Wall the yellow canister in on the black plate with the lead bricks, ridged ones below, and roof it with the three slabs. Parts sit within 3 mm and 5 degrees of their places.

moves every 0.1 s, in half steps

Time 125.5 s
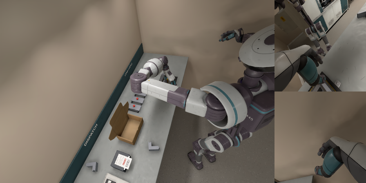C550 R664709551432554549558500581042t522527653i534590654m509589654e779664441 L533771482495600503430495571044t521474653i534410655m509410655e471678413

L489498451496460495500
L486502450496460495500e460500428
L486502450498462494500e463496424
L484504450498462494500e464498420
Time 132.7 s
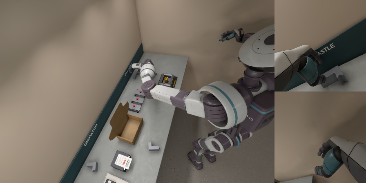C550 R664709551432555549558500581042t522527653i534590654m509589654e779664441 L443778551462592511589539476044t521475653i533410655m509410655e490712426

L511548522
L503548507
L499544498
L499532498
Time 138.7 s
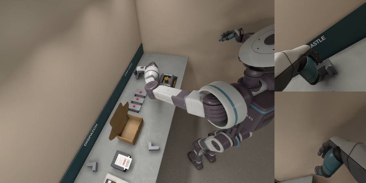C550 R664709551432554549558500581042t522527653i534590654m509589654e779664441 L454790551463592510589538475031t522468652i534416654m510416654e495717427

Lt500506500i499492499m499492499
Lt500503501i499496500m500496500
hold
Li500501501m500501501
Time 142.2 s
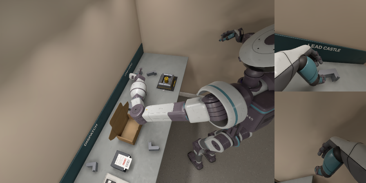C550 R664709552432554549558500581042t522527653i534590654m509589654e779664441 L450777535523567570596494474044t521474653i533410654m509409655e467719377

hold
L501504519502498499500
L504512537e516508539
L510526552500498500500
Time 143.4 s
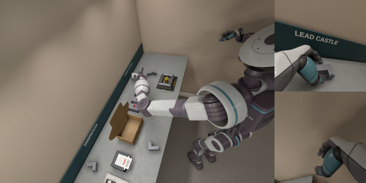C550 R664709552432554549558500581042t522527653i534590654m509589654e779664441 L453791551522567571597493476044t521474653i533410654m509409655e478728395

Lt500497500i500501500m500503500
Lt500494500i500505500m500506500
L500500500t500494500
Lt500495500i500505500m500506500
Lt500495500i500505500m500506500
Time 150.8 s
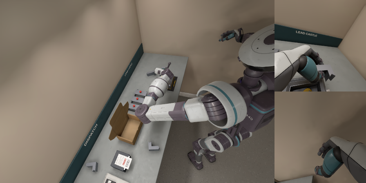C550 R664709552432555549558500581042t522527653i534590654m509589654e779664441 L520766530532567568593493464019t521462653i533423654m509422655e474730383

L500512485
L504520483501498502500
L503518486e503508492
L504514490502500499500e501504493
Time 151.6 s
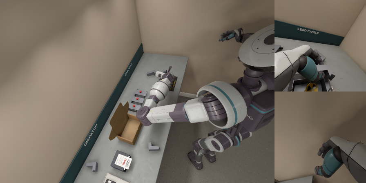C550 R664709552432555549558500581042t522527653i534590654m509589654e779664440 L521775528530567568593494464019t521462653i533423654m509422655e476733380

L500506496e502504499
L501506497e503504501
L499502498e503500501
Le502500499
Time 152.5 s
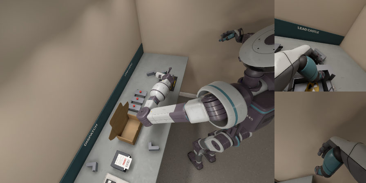C550 R664709552432555549558500581042t522527653i534590654m509589654e779664441 L521777527530566568593494464019t522462653i534423654m509422654e477734379

hold
hold
L500500500t508470489i498514495m499515493
Lt503487497i499506499m499506498
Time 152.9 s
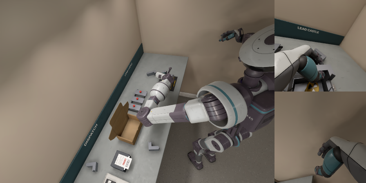C550 R664709551432555549558500581042t522527653i534590654m509589654e779664441 L521777527530566568593494464019t522462653i534423654m510422654e477735379

L500500500500500500500t500501500i500499500m500499500
hold
Li500499500m500499500
Lt500500499i500499500
Lt500502500i500498500m500498500
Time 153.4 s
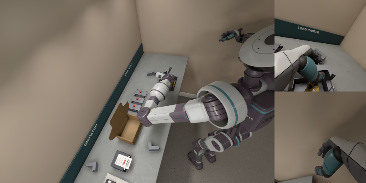C550 R664709551432555549558500581042t522527653i534590654m509589654e779664441 L521778527530566568593494464024t522465653i534421654m509420655e477735379

Lt500506500i500494500m500494500
Lt500507500i500493500m500492499
Lt500504500i500495500m500495500
Lm500499500
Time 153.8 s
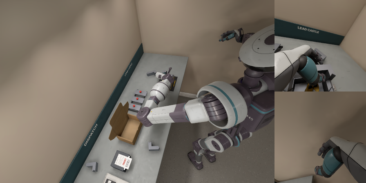C550 R664709551432555549558500581042t522527653i534590654m509589654e779664441 L521778527530566568593494464036t522470653i534414654m509414655e477735379

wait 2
L498490494
L494478485
L488464477
L485454469e475470476
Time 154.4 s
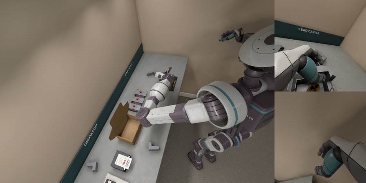C550 R664709552432554549558500581042t522527653i534590654m509589654e779664441 L520774525530566568593494464036t522470653i534414654m509414654e475733377

L482450462e471466471
L480452456e471466464
L484468455e476474462
L486478460e481478464
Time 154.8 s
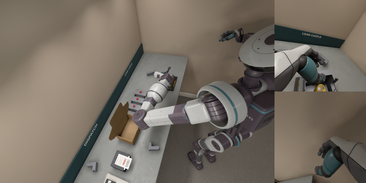C550 R664709551432554549558500581042t522527653i534590654m509589654e779664441 L517765516530566568593494464036t522470653i534414654m509414654e469726369

L490492474
hold
hold
hold
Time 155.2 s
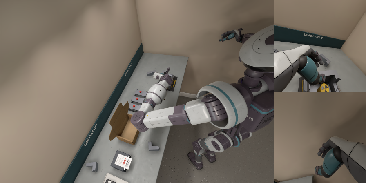C550 R664709551432555549558500581042t522527653i534590654m509589654e779664441 L515764512530566568593494464036t522470653i534414654m509414654e468725366

hold
hold
hold
L500500500
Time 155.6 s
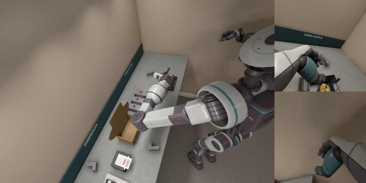C550 R664709551432555549558500581042t522527653i534590654m509589654e779664441 L515764512530566568593494464036t522470653i534414654m509414654e468725366

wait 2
B500500502
L500500500 B498500508
B496501519
B493502531
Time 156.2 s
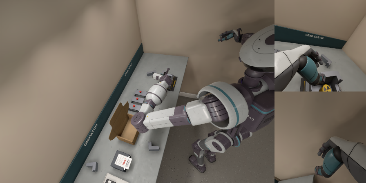C550 R660709552431555547556500583042t522527653i534590654m509589654e777664444 L512764509529567569594494466036t522470653i534414654m509414654e468725362

B490502542
B488503552
B487503561
B485503569
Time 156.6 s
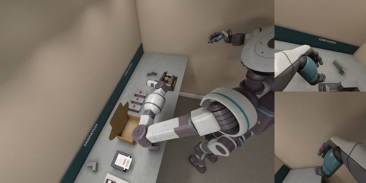C550 R634709551425555537544500590042t522527653i534590654m509589654e766664460 L494764487518566572598494480036t522470653i534414654m509414654e471725335

B483503574
L500500500 B482503578
B482503581
B482503582
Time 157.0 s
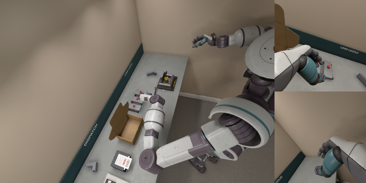C550 R600709543419555521526500597042t522527653i534590654m509589654e743664483 L475764454504566575600494500036t522470653i534414654m509414654e485725295

B482503581
B483503578
B484503574
B485503568
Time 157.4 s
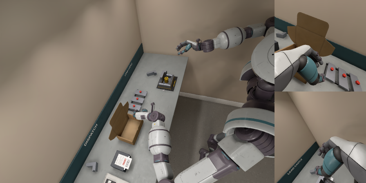C550 R562709526416555502503500600042t522527653i534590654m509589654e716664501 L461764411487566574597494523036t522470653i534414654m509414654e507725259

B487503560
B489503551
B491502541
B493501530
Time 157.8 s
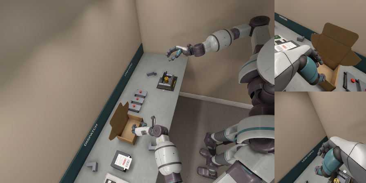C550 R537709508417555488486500599042t522527653i534590654m509589654e695664509 L457764378475566570592494539036t522470653i534414654m509414654e526725237

B496501518
hold
hold
hold
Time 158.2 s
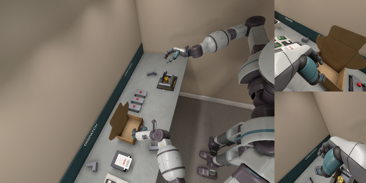C550 R532709503418555484481500598042t522527653i534590654m509589654e691664510 L457764369471566569590494543036t522470653i534414654m509414654e531725233

hold
hold
R499502503t500499500i500501500m500501500 L500496496
R491520516501500493500 L500482478501498502500
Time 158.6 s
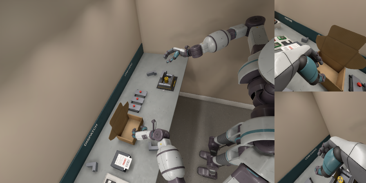C550 R531709504418554484481500598042t522526653i534590654m509589654e691664510 L457764369472566569590494543036t522470653i534414654m509414654e530725233

R481540533502498484500 L497466456503496501500
R472558548503498475500 L496450437503494503500
R467566556503498469500 L495440424503494503500e521444435
R464572562504498466500 L497434417503494503500e526436429
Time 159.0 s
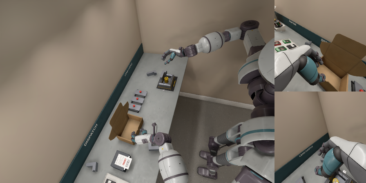C550 R527721512428567484480502598044t522526653i534590654m509590654e684673512 L457754357468565569589495546036t522470653i534414654m509414654e534717223

R463574562505498464500 L494430416504494505500e530432430
R461578563507498463500 L496434415504492505500e533432433
R461576563507498463500 L496432415504492505500
R461578563507498463500 L496432415503492503500
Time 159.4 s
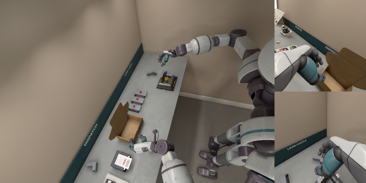C550 R519737526448584485478504597044t522526653i534590654m509590654e669689514 L456740339461561569586497551036t522470653i534414654m509414654e542703209

R461576563507498463500 L496432415503492503500
R461576563507498463500 L494432416504492505500
R461578563507498465500e399544491 L496432415504494505500
R459580564507498465500 L496432415504494505500
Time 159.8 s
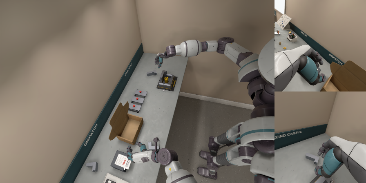C550 R512754539472595487477506597044t522526653i534590654m509590654e649700512 L456726322456558568583498555036t522470653i534414654m509414654e552687197

R461578563509498464500 L496432415504492505500
R463576558508498467500 L497440422501492504500
R466568555508498471500 L497442428501494504500
R473554545507500480500 L496450441501496504500
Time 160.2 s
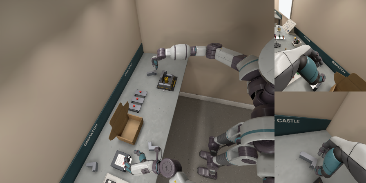C550 R505770551496599490476508597044t522526653i534590654m509590654e628707507 L455712305450555567580500560036t522470653i534414654m509414654e564670189

R482542535506500487500 L497464456
R491522521 L499482477
L501492491
hold
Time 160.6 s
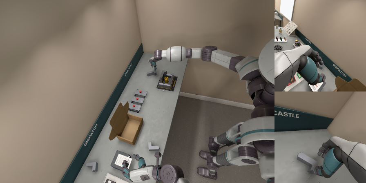C550 R503776555502600492476508597044t522526653i534590654m509590654e620709505 L455707299450555567580500560036t522470653i534414654m509414654e569663187

hold
hold
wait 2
L498502501
hold
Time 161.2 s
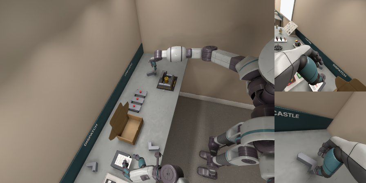C550 R503776555501600493476507597044t522526653i534590654m509590654e621709505 L455707299449555567580500560036t522470653i534414654m509414654e569663187

hold
hold
R480504497
R461510494502500499500
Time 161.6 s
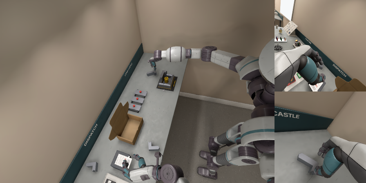C550 R500776555501600493476507597044t522526653i534590654m509590654e619709504 L455707299449555567580500560036t522470653i534414654m509414654e568663187

R451526490
R456542492502502499500e448512478 L498502501502500499500
R477554496e467514483
R501554502
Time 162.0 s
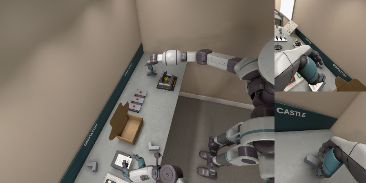C550 R493785554502600494477507597044t522526653i534590654m509590654e609712500 L454708299450555567580500560036t522470653i534414654m509414654e569663187

R512550504
R510536503
R504518500
R502508499
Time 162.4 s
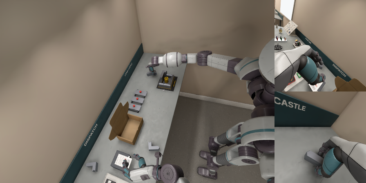C550 R495792554502600494477507597044t522526653i534590654m509590654e610715498 L455707299450554567580500560036t522470653i534414654m509414654e569663187

hold
Rt500501500i500499500m500499500
Rt500504500i500496500m500495500
hold
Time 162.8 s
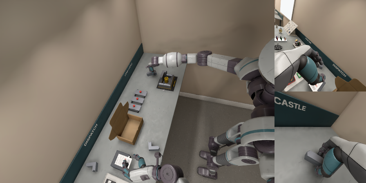C550 R495792554502600494477506597040t522528653i534588654m509588654e610715498 L455707299450554567580500560036t522470653i534414654m509414654e569663187

Rt500504500i500496500m500495500
Rt500503500i500496500m500495500
Rt499503500i500496500m500495500
Rt499503500i500496500m500495500
